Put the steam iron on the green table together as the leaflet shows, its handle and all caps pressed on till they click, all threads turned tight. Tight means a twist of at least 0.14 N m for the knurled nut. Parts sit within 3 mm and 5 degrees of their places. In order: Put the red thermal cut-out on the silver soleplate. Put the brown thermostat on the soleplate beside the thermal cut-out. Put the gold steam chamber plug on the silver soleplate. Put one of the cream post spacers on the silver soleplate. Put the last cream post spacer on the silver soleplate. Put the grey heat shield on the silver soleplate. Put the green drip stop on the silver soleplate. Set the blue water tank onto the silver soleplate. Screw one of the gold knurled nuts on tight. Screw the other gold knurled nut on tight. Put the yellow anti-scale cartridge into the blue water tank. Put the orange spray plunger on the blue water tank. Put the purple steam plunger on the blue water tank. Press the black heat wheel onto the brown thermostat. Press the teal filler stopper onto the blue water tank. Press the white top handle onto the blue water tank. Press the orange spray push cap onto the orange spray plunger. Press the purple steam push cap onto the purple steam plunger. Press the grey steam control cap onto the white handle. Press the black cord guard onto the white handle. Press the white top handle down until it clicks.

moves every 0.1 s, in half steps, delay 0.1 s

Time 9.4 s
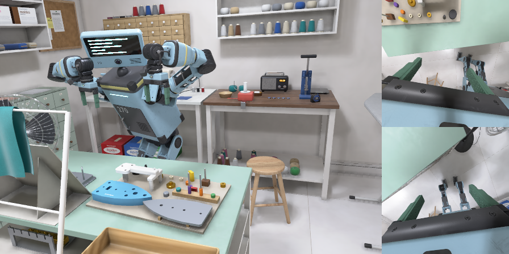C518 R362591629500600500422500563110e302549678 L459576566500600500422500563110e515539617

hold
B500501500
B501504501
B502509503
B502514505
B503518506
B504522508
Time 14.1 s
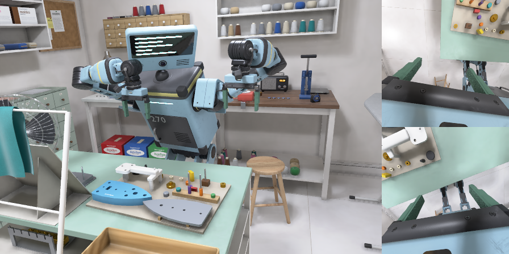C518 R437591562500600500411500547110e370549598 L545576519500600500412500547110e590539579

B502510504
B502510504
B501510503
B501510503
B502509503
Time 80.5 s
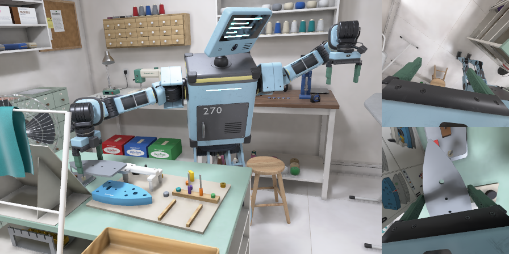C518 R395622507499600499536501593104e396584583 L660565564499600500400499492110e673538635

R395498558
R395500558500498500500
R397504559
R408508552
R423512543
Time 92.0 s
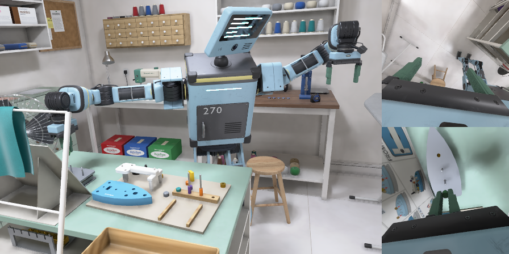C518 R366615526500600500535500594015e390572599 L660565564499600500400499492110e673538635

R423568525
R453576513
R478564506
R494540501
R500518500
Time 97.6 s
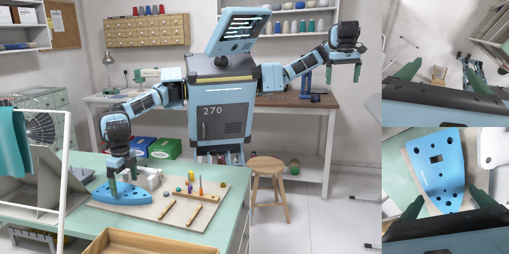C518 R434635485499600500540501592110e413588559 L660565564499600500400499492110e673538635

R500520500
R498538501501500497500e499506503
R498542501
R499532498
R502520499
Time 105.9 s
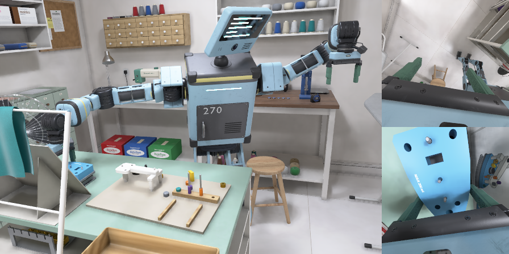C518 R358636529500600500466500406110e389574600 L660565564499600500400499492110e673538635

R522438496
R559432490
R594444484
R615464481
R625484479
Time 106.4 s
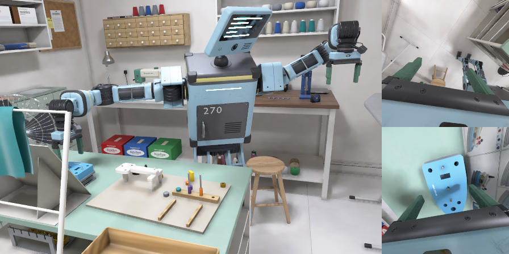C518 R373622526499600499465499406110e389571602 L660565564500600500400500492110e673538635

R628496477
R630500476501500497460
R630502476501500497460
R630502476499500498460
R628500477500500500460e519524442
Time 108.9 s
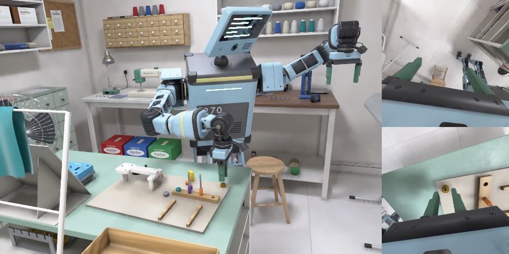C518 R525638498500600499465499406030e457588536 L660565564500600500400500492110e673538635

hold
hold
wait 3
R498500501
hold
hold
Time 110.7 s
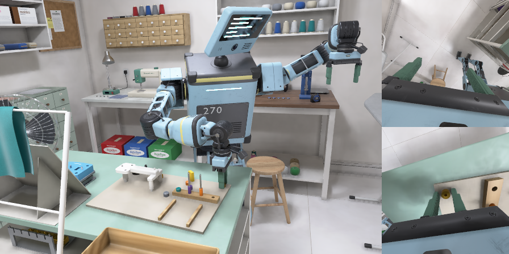C518 R525645498501600499465500406030e457592537 L660565564499600500400499492110e673538635

hold
R500500500
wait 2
R500494500
R499484503
R495456503500498500500
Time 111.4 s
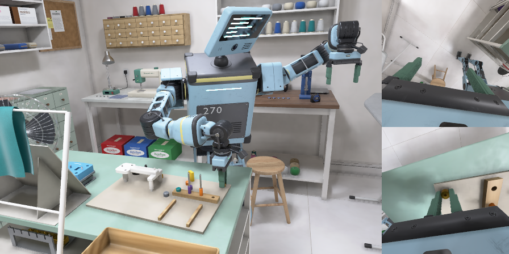C518 R525644498501600499465500406020e457592537 L660565564499600500400499492110e673538635

R484430503500496500500
R459412506500494500500
R430414511500494500500
R403430515500494500500e414464519
R386454516503494501500e402472531
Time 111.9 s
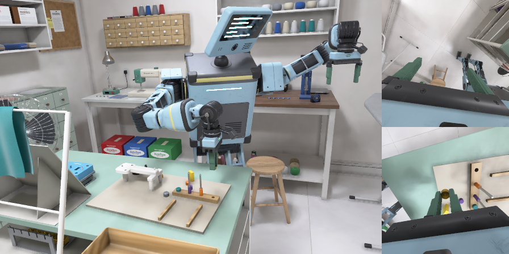C518 R511623501501600498470499405020e443583538 L660565564499600500400499492110e673538635

R376476519503494501500
R373490518500494500500
R372500518501494502500
R372500518501494502500
R373500518501494502500
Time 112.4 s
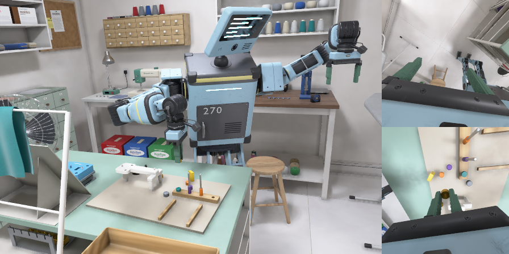C518 R480620505501600499475499403020e422581550 L660565564499600500400499492110e673538635

R375500517500494500500
R373500518502494499500e430484577
R372502518501494502500e437480578
R373500518501494502500
R376500519500494500500
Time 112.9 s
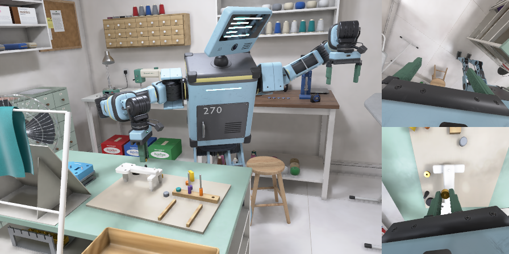C518 R446620511500600499480499402020e402578570 L660565564499600500400499492110e673538635

R373498518500494500500
R373500518501494502500
R373500518501494502500
R373502518500494500500
R373504518498494501500
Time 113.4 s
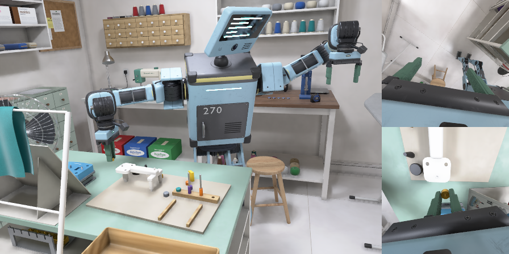C518 R412620516500600500486500401020e393575589 L660565564499600500400499492110e673538635

R377506516498494501500
R388514515501494502500
R408520512501496502500
R444524509
R475522503498498501500
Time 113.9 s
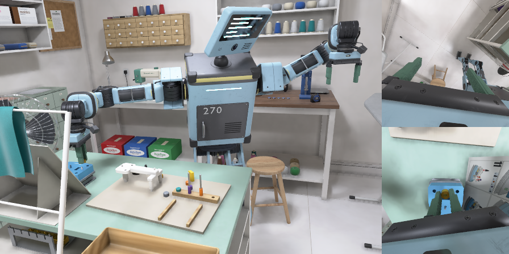C518 R383624520500600500491500400020e390573597 L660565564499600500400499492110e673538635

R494514501
hold
hold
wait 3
R502500499
R504500498
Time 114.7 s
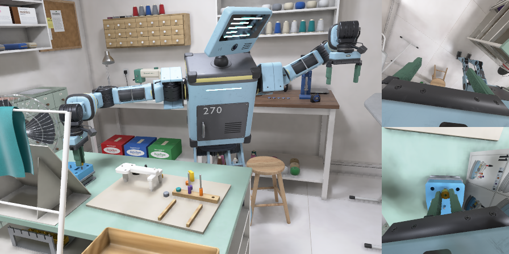C518 R382626520500600499491499400020e390573598 L660565564499600500400499492110e673538635

hold
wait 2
R500502500
R500508500
R500512500
R500512500
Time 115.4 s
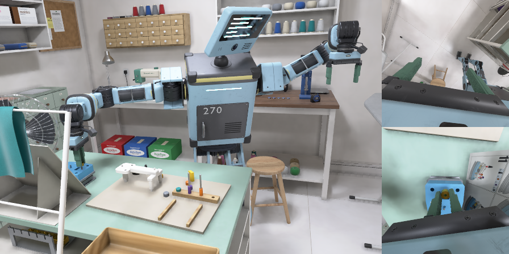C518 R382627520500600499491499400020e390574598 L660565564499600500400499492110e673538635

R500510500
R500512500
R500500500
hold
hold
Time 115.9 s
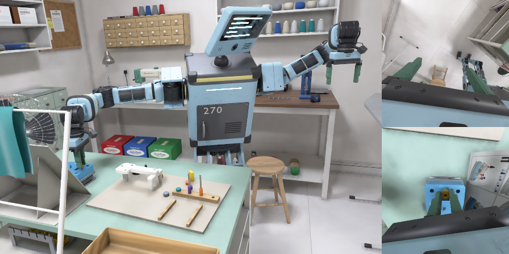C518 R382628520500600499491499400020e390574598 L660565565499600500400499492110e673538635

hold
hold
hold
hold
R498500501
R499498503
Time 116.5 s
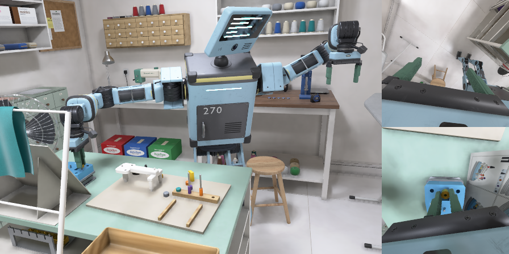C518 R382628520500600499491499400020e390574598 L660565564499600500400499492110e673538635

R499500503
R500506500
R500512500
R500512500
R500512500
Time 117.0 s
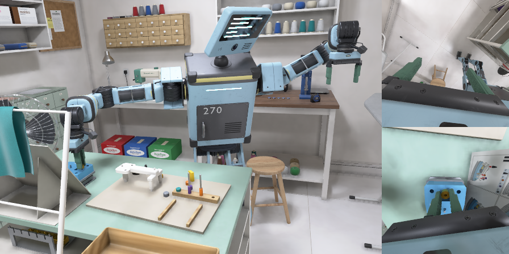C518 R382630521500600499491499400020e390574598 L660565564499600500400499492110e673538635

R500510500499500498500
R500512500
R499500498500500500500
hold
hold
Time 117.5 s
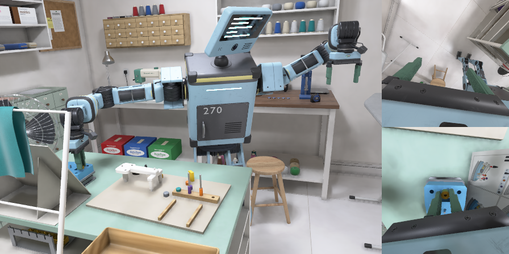C518 R382630521501600499491499400020e390574598 L660565564499600500400499492110e673538635

hold
hold
hold
R500500500502548499500
R500500500502596499500
R500500500500616500500
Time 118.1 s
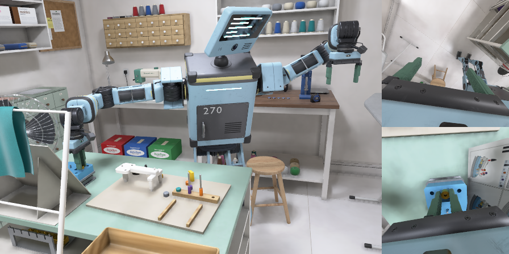C518 R382630521501600499458500409020e390574598 L660565564499600500400499492110e673538635

R500500500500618500500
R500500500502618499500
R500500500502618499500
R499500498500618500500
R499502498499618498500
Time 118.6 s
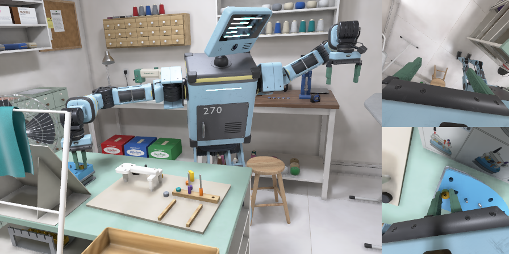C518 R382630521500600499400500495020e390574598 L660565564499600500400499492110e673538635

R499500498499618498500
R500500500502616499500
R500500500502616499500
R500500500500618500500
R500500500500618500500
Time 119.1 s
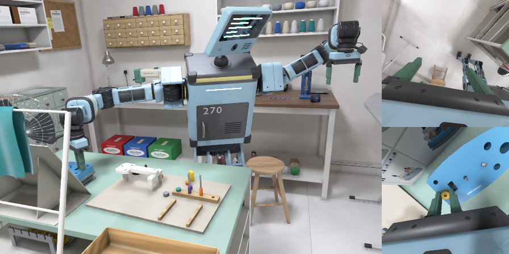C518 R382630520501600499440501580019e390574598 L660565564499600500400499492110e673538635

R500500500500618500500
R500500500500616500500
R500500500501618497500
R500500500501618497500
R500500500500618500500
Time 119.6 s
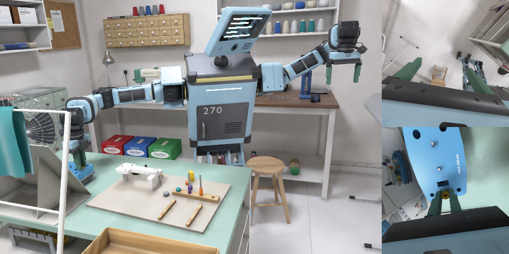C518 R382630521501600499543500590019e390575598 L660565564499600500400499492110e673538635

R500500500500618500500
R499500498502610499500
R499500498502568499500e499496498
R499500498500526500500
hold
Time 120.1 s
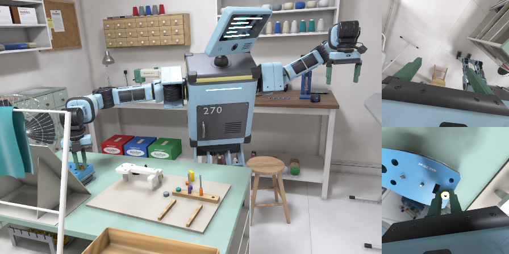C518 R382630521501600499596499527019e390574598 L660565564499600500400499492110e673538635

hold
R500500500500500500510
hold
hold
hold
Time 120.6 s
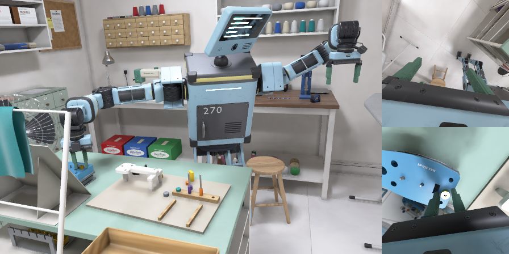C518 R382630520501600499597499526029e390574598 L660565564499600500400499492110e673538635

R500500500500490500500
R500502500500450500500
R500502500500408500500
R500500500498386501500
R500500500498382501500
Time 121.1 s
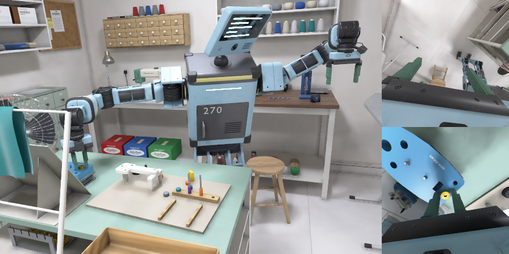C518 R382630520501600499575500566029e390574598 L660565564499600500400499492110e673538635

R500500500500380500500
R500500500500380500500
R500500500498382501500
R500500500498382501500
R500500500500382500500
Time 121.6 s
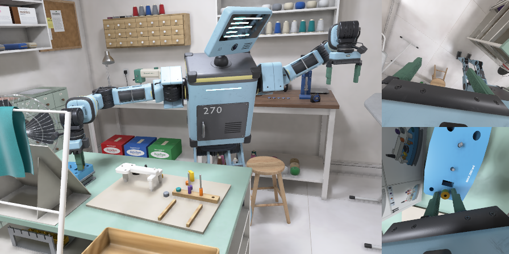C518 R382630521501600499475501597029e390574598 L660565564499600500400499492110e673538635

R500500500500380500500
R500500500500380500500
R500500500498382501500
R500500500498382501500
R500500500498382501500
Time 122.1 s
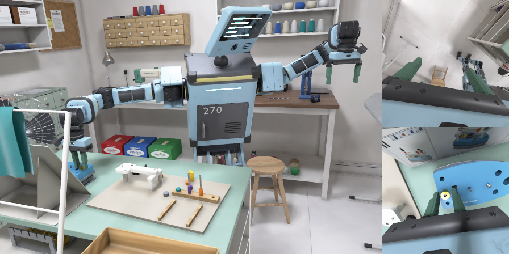C518 R382630521501600499401501510029e390575598 L660565564499600500400499492110e673538635

R500500500501382502500
R500500500501380502500
R500500500500380500500e498494501
R500500500498382501500
R500498500498382501500
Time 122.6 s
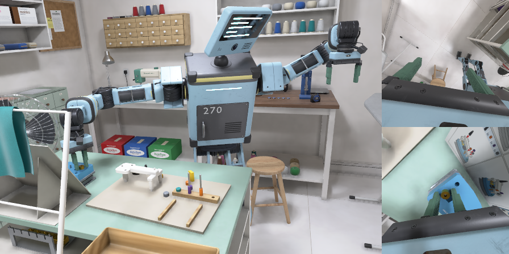C518 R382630520501600499437500422029e390574598 L660565564499600500400499492110e673538635

R500502500500382500500
R499500498500382500500
R500500500498382501500
R500500500498382501500
R500500500500382500500
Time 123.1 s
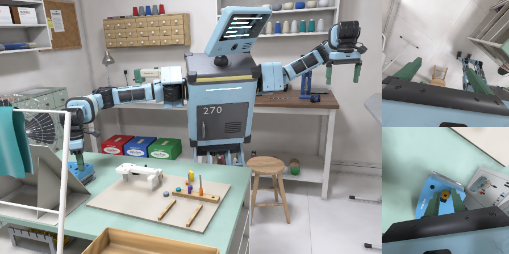C518 R382630520501600499550499414029e390574598 L660565564499600500400499492110e673538635

R500500500500382500500
R500500500498390501471
R500500500498430501500
R500500500500474500500
hold
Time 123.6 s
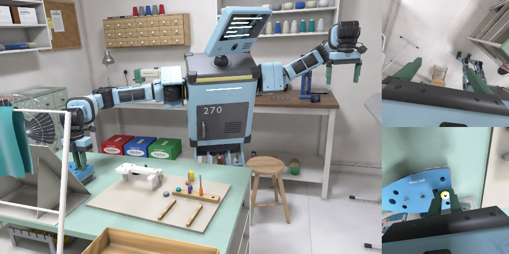C518 R382630520501600499596499471019e390575598 L660565564499600500400499492110e673538635

R500500500500508500500
R500500500500548500500
R500500500502594499500
R500500500502614499500
R500500500502618499500
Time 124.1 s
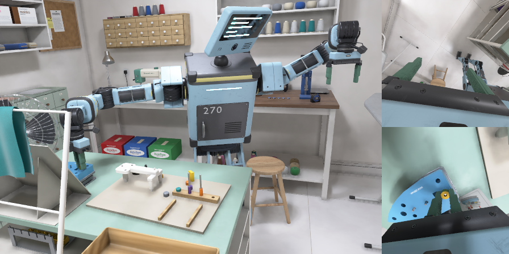C518 R382630520501600499565499424019e390575598 L660565564499600500400499492110e673538635

R500500500500618500500
R500500500500620500500
R500500500502618499500
R500500500502618499500e498496501
R500500500502618499500
